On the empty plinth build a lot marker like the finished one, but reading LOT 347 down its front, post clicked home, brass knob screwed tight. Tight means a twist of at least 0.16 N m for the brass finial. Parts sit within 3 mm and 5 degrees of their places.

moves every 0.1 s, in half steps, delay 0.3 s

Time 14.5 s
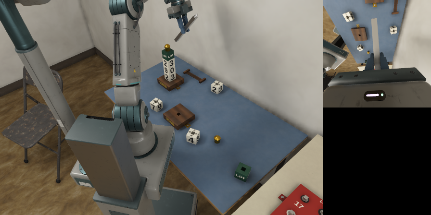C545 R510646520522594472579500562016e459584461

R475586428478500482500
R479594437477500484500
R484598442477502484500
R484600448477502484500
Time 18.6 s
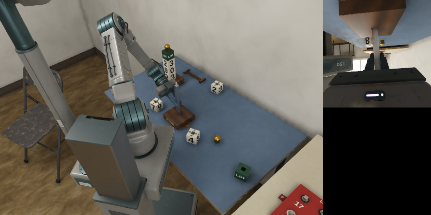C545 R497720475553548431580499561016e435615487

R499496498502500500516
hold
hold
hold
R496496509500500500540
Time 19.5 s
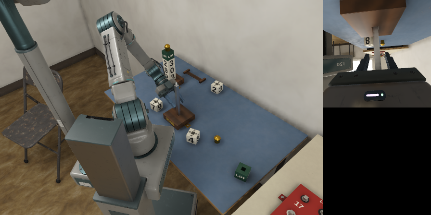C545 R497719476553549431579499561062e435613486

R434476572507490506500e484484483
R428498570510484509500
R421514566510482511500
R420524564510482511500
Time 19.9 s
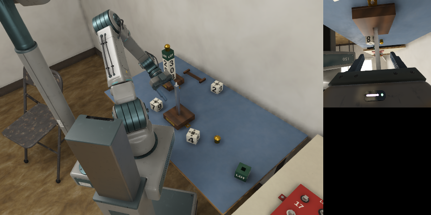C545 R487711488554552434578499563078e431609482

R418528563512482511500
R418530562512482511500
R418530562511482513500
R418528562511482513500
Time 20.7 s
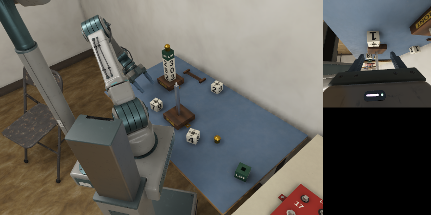C545 R455719514558568456561499580078e419613481

R439522544508486510500
R457514530504490507500
R482506514
hold
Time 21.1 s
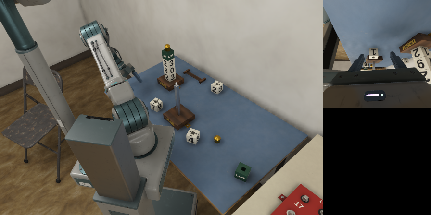C545 R437725526556576468550499586078e415620483

hold
R500500500
hold
B497500495
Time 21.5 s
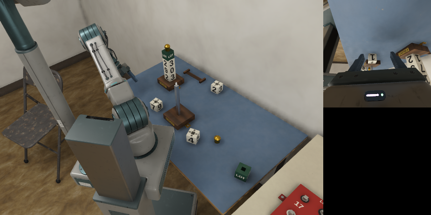C545 R432727530555578471546499589078e414622483

B488500482
R502498499 B475501463
B465502446
R505498497 B459502438
B459502439
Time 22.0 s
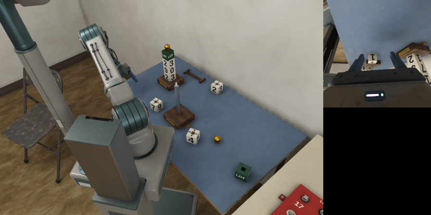C545 R433727529555578470548500588078e415622482

B465502448
B475501462
R500502502 B488500483
hold
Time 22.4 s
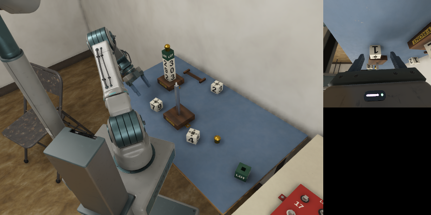C545 R452727514549578462562499579078e425622472

R495500503
R500500502
hold
hold
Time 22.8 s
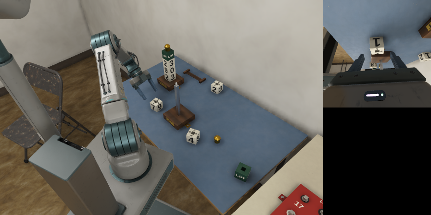C545 R459727507546578459567499574078e429622467

R511524490
R520550480500502500500
R527568474
R527568474
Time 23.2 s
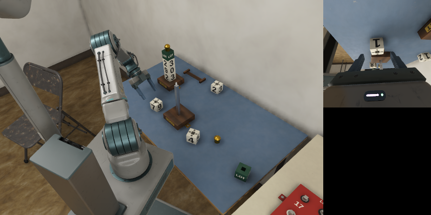C545 R458727507546578459567499574078e429622467

R522556477
R517536484500502500460
R508518492500502502460
R502504500501500502460
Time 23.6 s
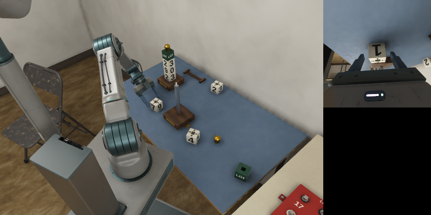C545 R464741502546578458568500573078e430629470

R500500502502500500490
R500500502500500500490
R500500502500500500490
hold
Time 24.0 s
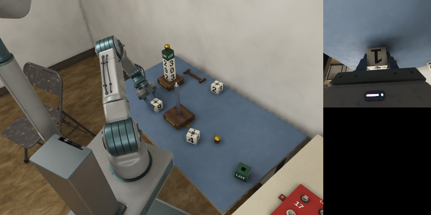C545 R465744501545579458568500573049e431630470

hold
hold
hold
hold
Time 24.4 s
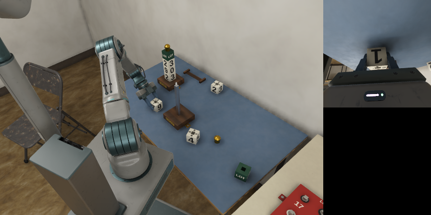C545 R465744501545578458569500573049e431630471

R500502502
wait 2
R502502500
hold
R502498500
R502482500
R502458499
R503426497500502500500
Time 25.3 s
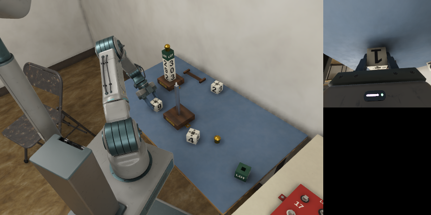C545 R465744501545578457569500573049e431631471

R506404493
R511394490500504500500e515424465
R514392487498506500500
R516394486498508500500
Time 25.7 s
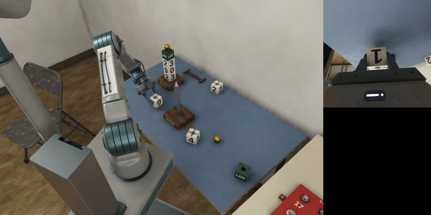C545 R466733501545579458569499572049e431624468

R516394486500508500500
R519394484500506500500
R521396483498506500500
R523398483498506500500
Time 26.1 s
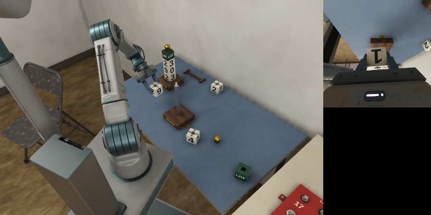C545 R469708498543579456572500569049e435605458

R525398482500506500500
R536406472500506500500
R547422462498506500500
R564454450499508498500
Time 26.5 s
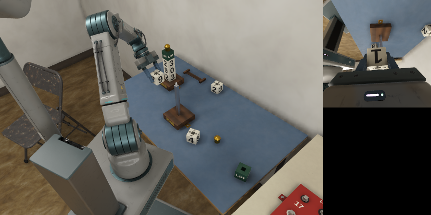C545 R474686494541579454575500566049e438594448

R577482441
R572500444500506500500
R557504457
R536508474500502500500e521494491
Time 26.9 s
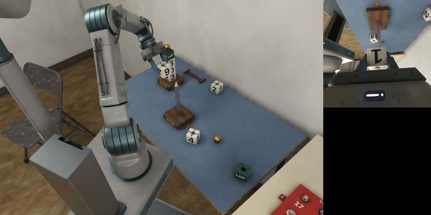C545 R487675484539578452578499562049e443586440

R518510486
hold
R500504500
hold
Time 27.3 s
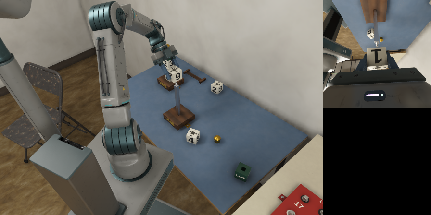C545 R495677478538579451580500561049e447584437

hold
hold
R503514497498502500500
R503528497
R503534497
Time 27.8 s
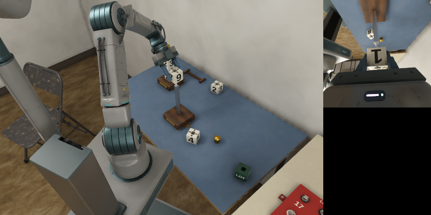C545 R495678478538579451579500561049e447584437

R500530498
R498526500
R500526502
R500534500
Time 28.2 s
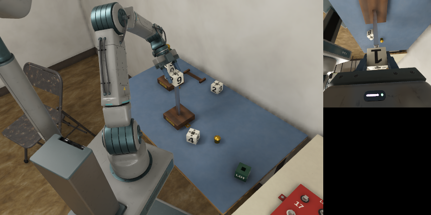C545 R496683477538578450580500560049e447587441

R500548498
R500566500
R500582500
R500588500
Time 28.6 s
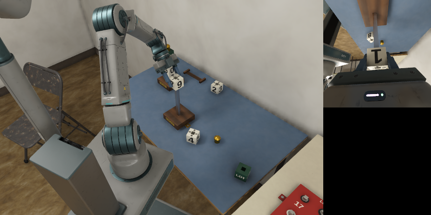C545 R496690477538578450580500560049e447590444

R500588500
R500588498
R500590500
R500590500500500500500
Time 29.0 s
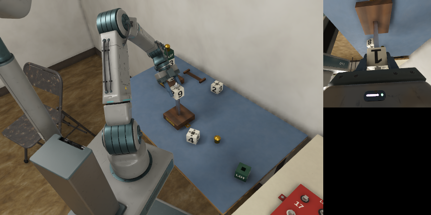C545 R496705477538578450580500560049e447596451

R500588498e508560541
R500572498e510550532
R500554498500500500523
R500530498
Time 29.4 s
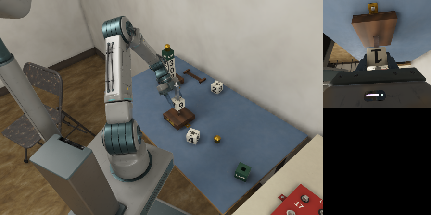C545 R496723478538578450580500560049e447608461

R500514500
hold
hold
hold
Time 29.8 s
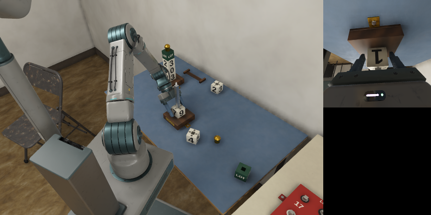C545 R496736477538578450580500560072e448617466

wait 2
R494484509500500500506
R484464523
R472440538
R458428541500496500500
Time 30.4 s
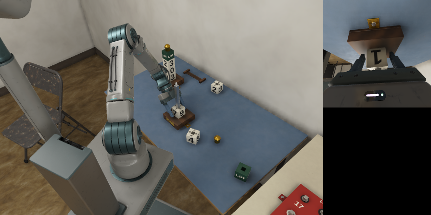C545 R496736477538578450580500560072e448616466

R438436517500490500500
R422456482500486500500
R418476450500484500500
R425490429500484500500e456452456
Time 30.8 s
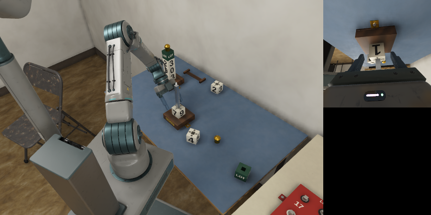C545 R490725484538578450579500561078e445611463

R446496414500484500500
R473498404500482502500
R505498400500482502500
R533500403500484500500
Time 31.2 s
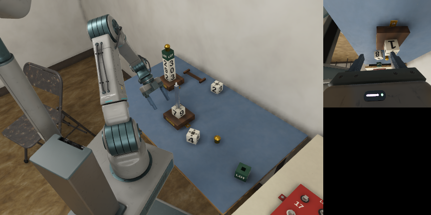C545 R472719473544578456571500570078e433598452

R563506423500484500500
R585512443500484500500
R600516464500484502500
R603520477498482501500e532520529
